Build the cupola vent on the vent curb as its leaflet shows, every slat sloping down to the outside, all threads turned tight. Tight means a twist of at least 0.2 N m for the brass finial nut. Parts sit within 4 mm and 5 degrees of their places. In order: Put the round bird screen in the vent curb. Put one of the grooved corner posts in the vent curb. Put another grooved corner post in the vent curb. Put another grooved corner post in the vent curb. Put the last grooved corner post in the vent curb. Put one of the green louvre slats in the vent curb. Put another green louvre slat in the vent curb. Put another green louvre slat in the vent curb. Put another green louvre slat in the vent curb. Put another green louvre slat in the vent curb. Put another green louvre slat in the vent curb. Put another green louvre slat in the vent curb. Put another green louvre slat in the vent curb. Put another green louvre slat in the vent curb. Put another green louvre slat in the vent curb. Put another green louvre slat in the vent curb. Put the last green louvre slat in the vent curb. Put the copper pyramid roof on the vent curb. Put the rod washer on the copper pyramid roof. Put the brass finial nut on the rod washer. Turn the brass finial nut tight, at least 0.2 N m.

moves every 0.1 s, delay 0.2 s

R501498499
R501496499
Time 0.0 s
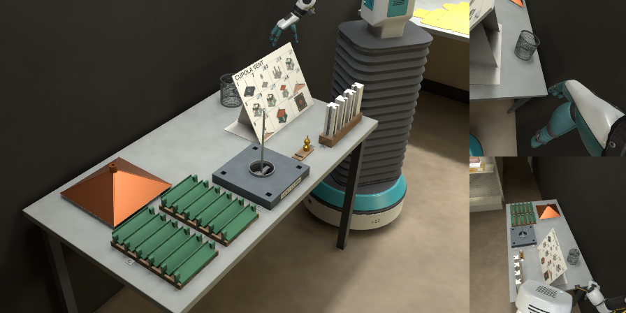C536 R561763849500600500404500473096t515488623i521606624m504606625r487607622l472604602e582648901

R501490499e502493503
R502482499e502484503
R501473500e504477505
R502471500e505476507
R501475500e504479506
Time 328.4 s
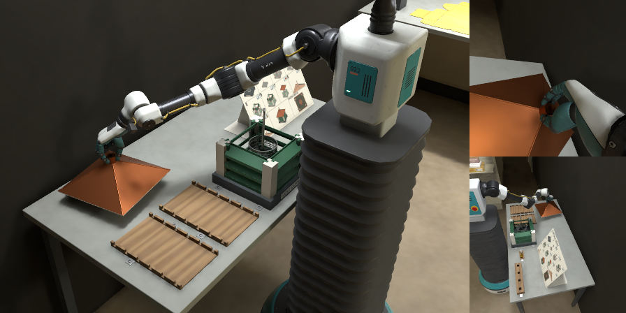C536 R397770621500600500401500486017t513531624i525561625m507565625r489543556l478541551e500707643

Rt507534484i496484493
R502494501m499481491
Rt506535483i498482493
hold
hold
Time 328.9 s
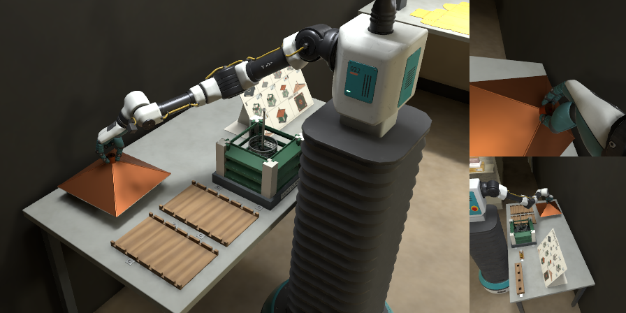C536 R397770621500600500401500486018t516531624i523563625m506564625r489543556l478541551e500707643

R503490495500499500500
R504484490500497500500
R504474483500495500500
R505467476500493500500
R506461471500491500500
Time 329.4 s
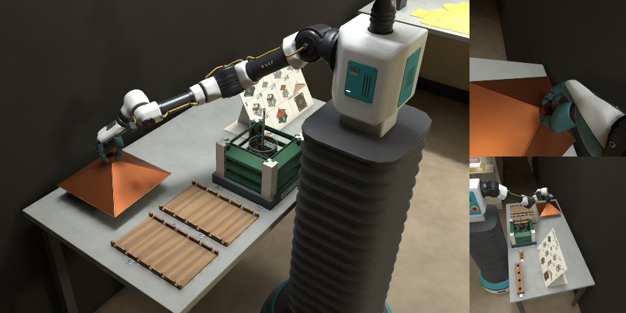C536 R398767618500600500401500484017t517531624i524563625m505564625r489543556l478541551e499706644

R508460468500489500500t503535483
R511461467500489500500
R514462467500488500500
R516463467500488500500
R518463467501488500500
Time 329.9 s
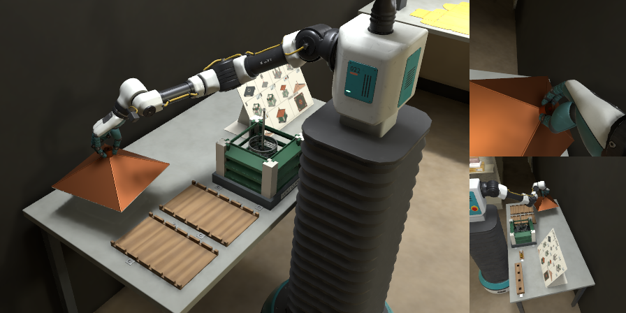C536 R401750602500600500406501467017t516531624i524563625m505564625r489543556l478541551e497701646

R520464467501488499500
R521464468500488499500
R522464469500488500500t502535483
R523464471500487500500
R525464471499487500500
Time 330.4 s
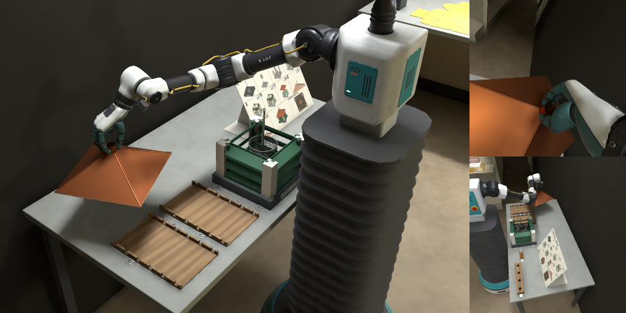C536 R409733586501600502415502447017t516531624i524562625m505564625r489543556l478541551e495699644

R527464472499487500500
R528464474500487500500
R528464475499487500500
R527466477499488500500
R526468479499489500500
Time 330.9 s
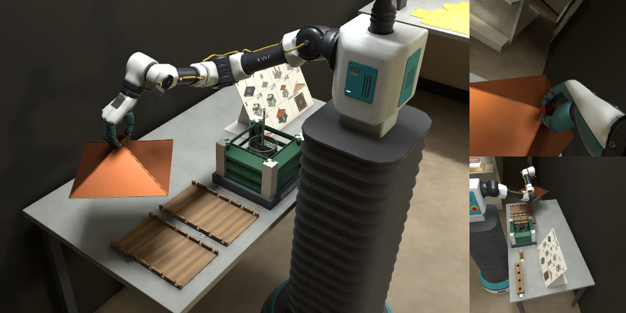C536 R422717571500600501430501429017t515531624i524562625m505565625r489543556l478541551e492697640

R521475484499491500500
R514482490499494500500
R507490496500497500500
R503494499
hold
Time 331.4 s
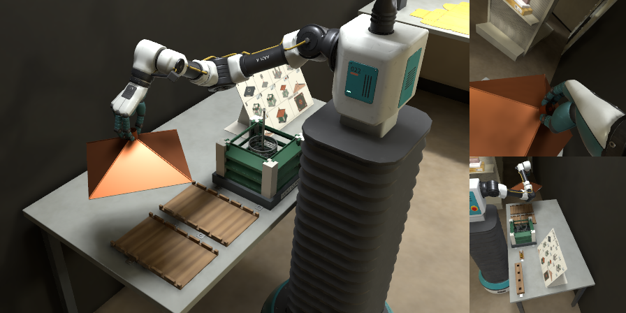C536 R431706563500600500441500419017t514531624i524562625m505565625r489543556l478541551e491697636

hold
hold
hold
hold
hold
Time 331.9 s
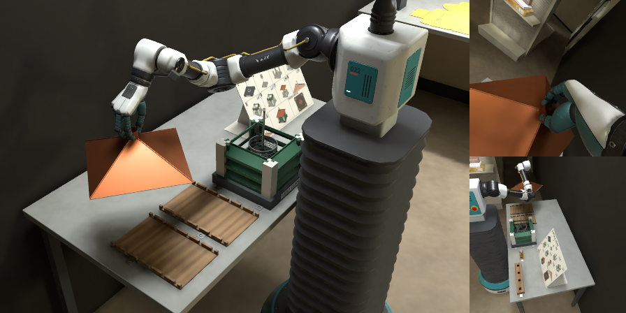C536 R431706562500600500442500419017t514532624i524562625m505565625r489543556l478541551e491697635

R502496500t504534484m500480490
hold
hold
hold
B497501495
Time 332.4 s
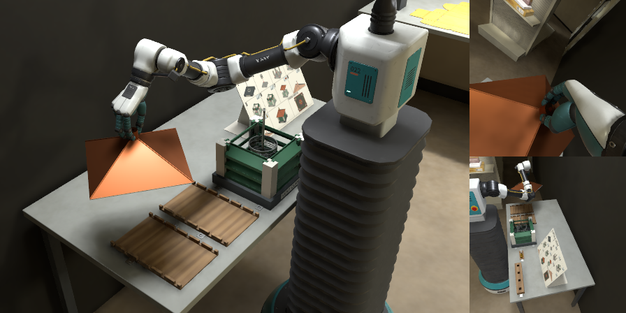C536 R431706562500600500442500419017t514531624i524562625m506565625r489543556l478541551e491698635

B488503482
B476506464
B466509449
B460510441
B459510439
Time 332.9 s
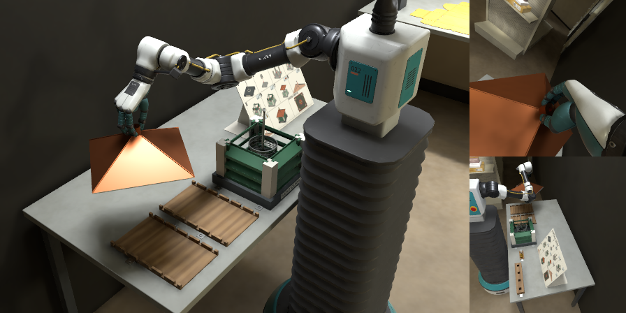C536 R434707577500600500436500423017t514531624i524562625m506565625r489543556l478541551e503696653

B464509446
B473507459
B486504477
B493501487
B488498480
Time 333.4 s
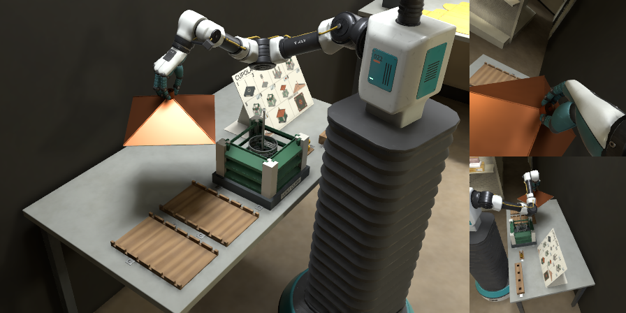C536 R453705620499600500423499436017t514531624i524562625m506565625r489543556l478541551e526698674

B476495464
B465493449
B459493441
B458493439
B463494446
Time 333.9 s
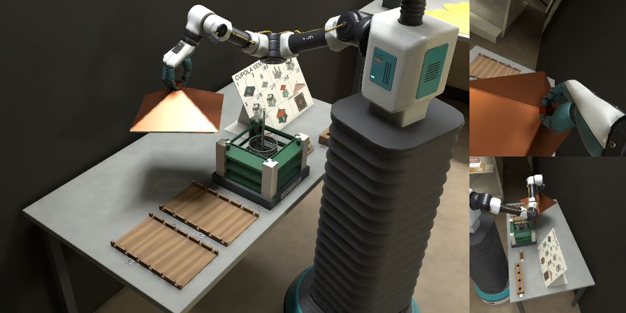C536 R462707649500600500416500446017t514531624i524561625m506565625r489543556l478541551e550695701

B473495460
Rt505533484m499481490 B486497478
hold
hold
hold
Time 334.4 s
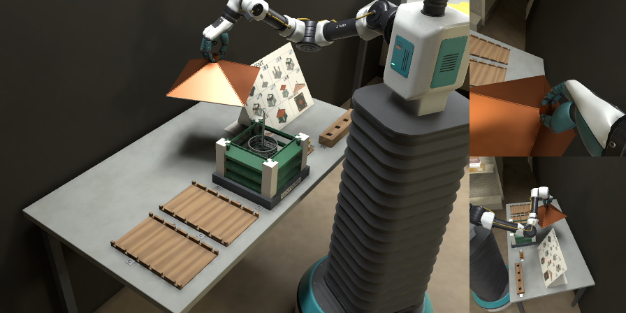C536 R485705684499600500409499460017t514531624i524561625m506565625r489543556l478541551e570698714

hold
Rt504534484m500480490
R506494501
hold
hold
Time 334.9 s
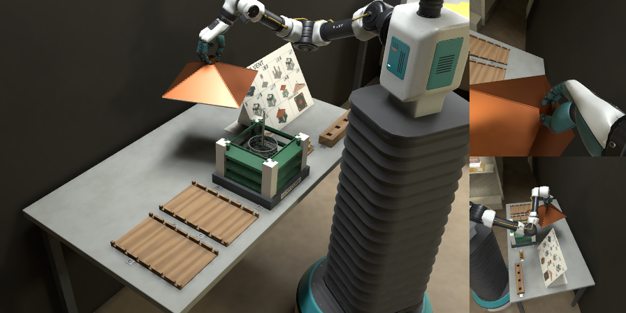C536 R482706683500600500409500459017t515531624i524561625m505565625r489543556l478541551e570697716

hold
hold
R504492496500498500500
R509489493500495500500
R513484486499492500500
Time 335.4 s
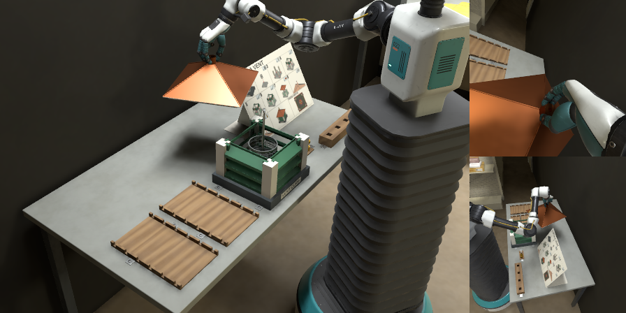C536 R482706682500600500409500459017t515531624i524561625m506565625r489543556l478541551e570698715

R517483480499488500500
R522480473499483499500
R526481469499480499500
R529483467499478499500
R532486467500477499500
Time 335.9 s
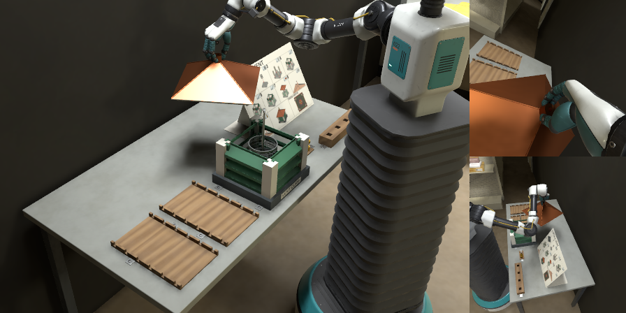C536 R488701675501600499417500444017t515531624i524561625m505565625r489543556l478541551e569695716

R532489468500476500500
R532492470500476500500
R532495472500475500500
R532496474500476500500
R533496476500476500500
